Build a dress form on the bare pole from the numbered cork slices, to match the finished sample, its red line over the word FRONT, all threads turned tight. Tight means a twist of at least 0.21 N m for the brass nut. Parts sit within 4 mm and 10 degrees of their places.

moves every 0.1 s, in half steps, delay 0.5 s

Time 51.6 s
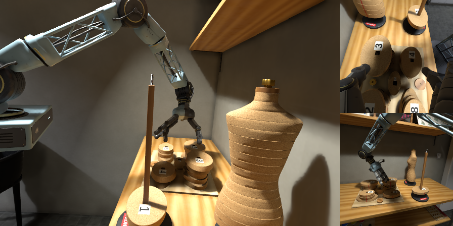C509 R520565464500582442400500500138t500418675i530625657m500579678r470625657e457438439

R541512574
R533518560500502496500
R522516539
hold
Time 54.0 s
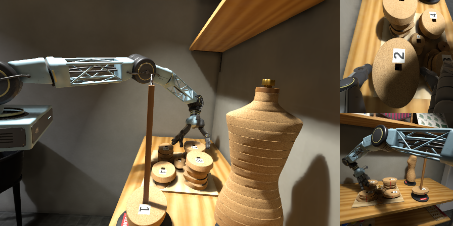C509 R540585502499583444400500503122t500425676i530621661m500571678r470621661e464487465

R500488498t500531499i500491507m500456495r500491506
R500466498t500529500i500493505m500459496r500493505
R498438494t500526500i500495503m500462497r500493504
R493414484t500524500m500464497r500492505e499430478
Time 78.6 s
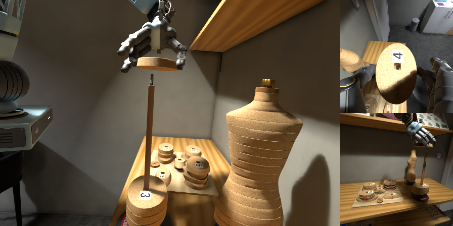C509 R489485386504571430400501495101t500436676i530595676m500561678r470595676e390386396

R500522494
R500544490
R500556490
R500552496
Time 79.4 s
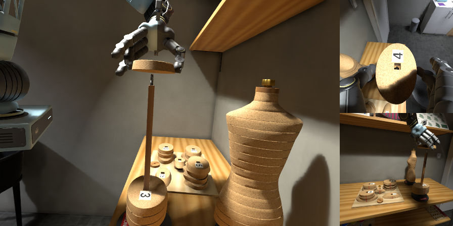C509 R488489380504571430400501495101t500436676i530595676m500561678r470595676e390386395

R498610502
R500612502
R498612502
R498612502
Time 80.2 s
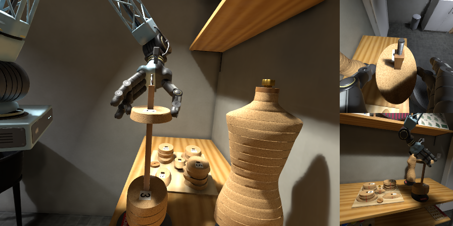C509 R488521379504570429400501495101t500436676i530595676m500561678r470595676e410392395

R498602502e580558508
R498590502
R498572502
R498556502t500524499m500466496
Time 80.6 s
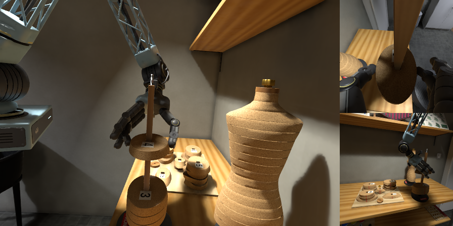C509 R488544379504570429400501496101t500436676i530595676m500560678r470595676e428400397

R498534502t500508500m500488500
R498518502t500499500m500501500
hold
Rm500501500
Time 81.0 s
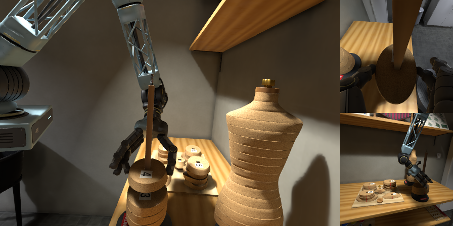C509 R488565379504570429400501495101t500435676i530595676m500560678r470595676e445412399

Rt500501500m500501500
Rt500499501m500503500
Rt500493501i500510495m500508500r500510495
Rt500490501i500519490m500510500r500517491
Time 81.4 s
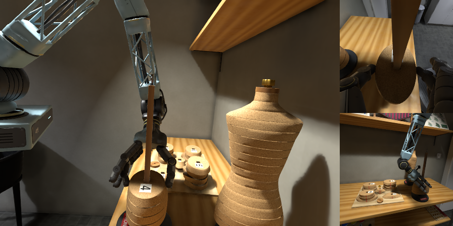C509 R488573379504571429400502495104t500433676i530595676m500561678r470595676e451418401

Rt500491500i500520488r500517490
R500496500t500496499i500515490r500516489
R499482512i500510492r500513490
R499464530t500498500i500509492m500499500r500512491
R499454562t500501500m500498500
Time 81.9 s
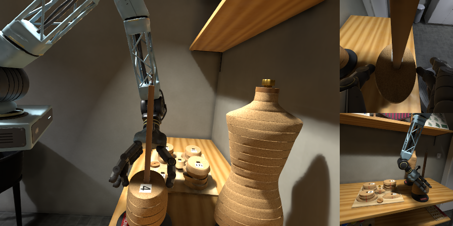C509 R488573379504571430400501495112t500430676i530597675m500565678r470597675e451418401

R500452586t500504500
R507464602t500506500
R521476605t500501500e506512536
R546494598498502500500t500504501i500504496m500492501r500498502e528532535
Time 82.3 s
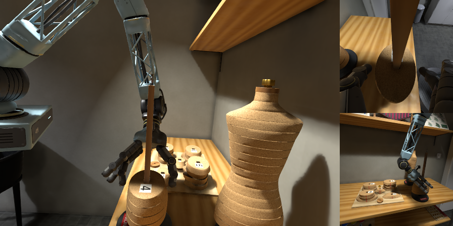C509 R488572380504571430400501495126t500422676i530619662m500572678r470617662e450417401

R568506589498504500500t500500499i500506495m500499500r500499500e542546534
R580516582500504500500m500499500
R587518578500504500500t500501499i500504497m500504499r500501499
R587518576i500503497r500503497
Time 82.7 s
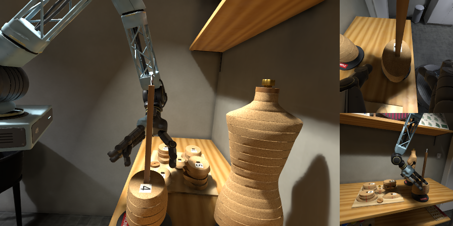C509 R488563396505571430400502495122t500425676i530619662m500571678r470625657e445413406

R587516576500502498500r500503497
R587514576500502498500r500505496
R589512574500504498500r500503497
R589512574e538572540
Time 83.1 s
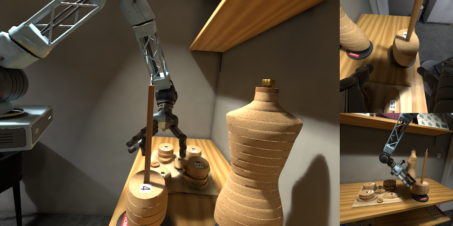C509 R500563415503571429400501497118t500426676i530622659m500568679r470621660e452421413

R583512572500502496500r500504496e536574540
R567516559
R550520542r500505496
R527514521r500505496
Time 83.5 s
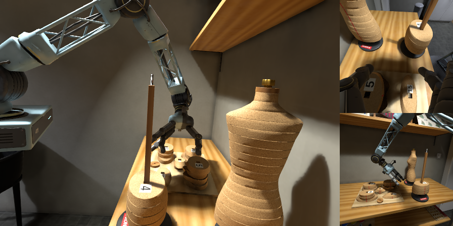C509 R518566430501571429400501500119t500427676i530625657m500570678r470620661e461434422

hold
R502498498500500498500r500501499
Rr500501499
hold
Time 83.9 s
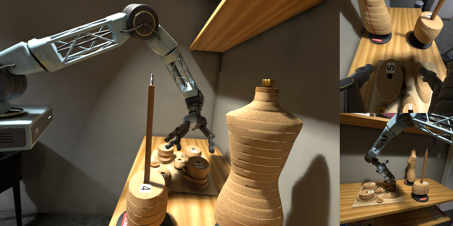C509 R534568445499571429400501503119t500427676i530625657m500570678r470621661e469449430

R500520500
R502554498500502500500
R502576498t500504500m500496500
R502570498t500503501i500499501m500495501r500501499
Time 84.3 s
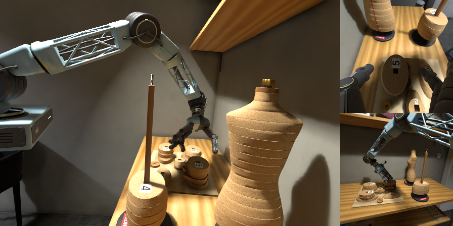C509 R537570447500571429400502503119t500427676i530625657m500570678r470624658e470454432

R500544500t500510501i500495504m500484501r500499501
R498524500t500501500i500500501m500498500r500502498
Rt500503500i500501499m500498500r500502498
R500502500t500504499m500499499
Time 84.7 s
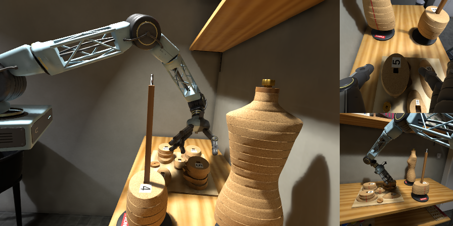C509 R538574447499571429400502503119t500427676i530625657m500570678r470623658e471457433

Rt500509500
Rt500509500m500496500
Rt500503500m500495500
Rt500499500m500495500
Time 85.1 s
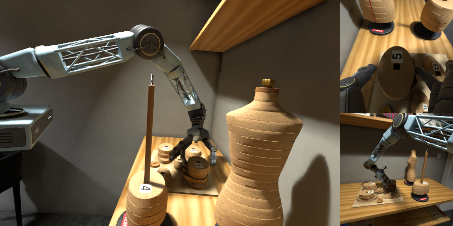C509 R538585447499570429400502504103t500434676i530622659m500560679r470622659e474464435

Rt500509500i500496504m500479499r500500499
Rt500522499i500493506m500465496r500496503
Rt500527498m500462494r500493505
Rt500521499i500492506m500470496r500494505
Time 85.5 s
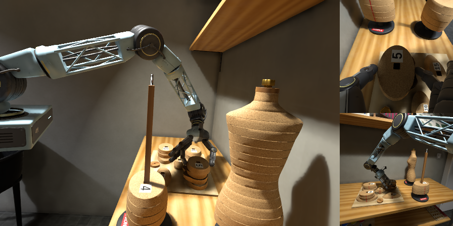C509 R538585447499571429400502504096t500439676i530624657m500559678r470622660e474464435

R500496500i500492506m500472496r500496503
R500478500t500517499i500492506m500477497r500498501
R498452498t500514499i500492505m500482498r500498501
R494422494t500512500i500492505m500484499r500498501e483446479
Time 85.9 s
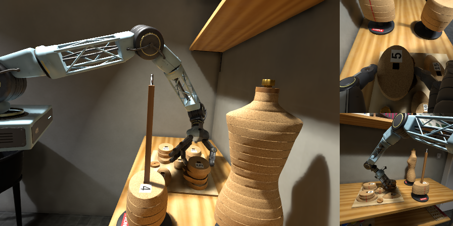C509 R538585447499571429400502504092t500439676i530622660m500554678r470618663e474464435

R491402486t500510500i500492505m500485499r500495503e477430471
R481394471t500509500i500492505m500486499r500494503e468416464
R472396461500498500500i500494503r500495503e462410460
R464400454i500497501m500487499r500496502
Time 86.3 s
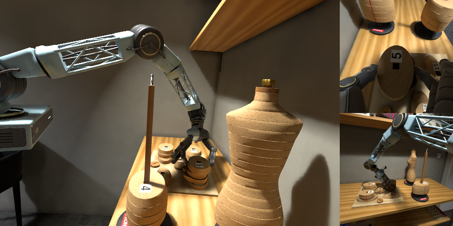C509 R538584447499571429400502504091t500439676i530612667m500554678r470610669e473463435

R462402450i500499500r500495502
R462402450498500502500i500497501r500497502
R462402450498498502500t500510500i500496502m500486499r500496502
R462402450
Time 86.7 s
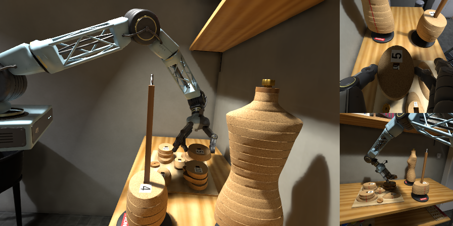C509 R536566444500571429400503503092t500440676i530602673m500555678r470605672e469449430

R462402450500500502500t500511500m500484499r500499500
R464402450500500502500t500516500i500501499m500476498
R464402450500498502500t500525498i500503498m500462494
R462402448t500530497i500502499m500455491r500499500
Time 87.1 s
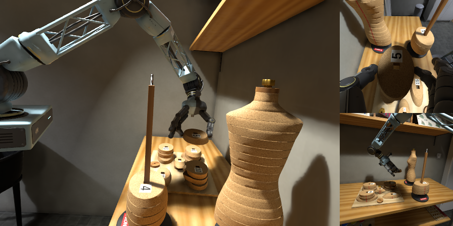C509 R528546435501571430400503501092t500440676i530598675m500555678r470599675e458430421

R462402450t500531496i500499500m500454490r500498501
R462402450498500500500m500455490r500498501e426446463
R460404448498498500500i500498501r500498501
R457410442
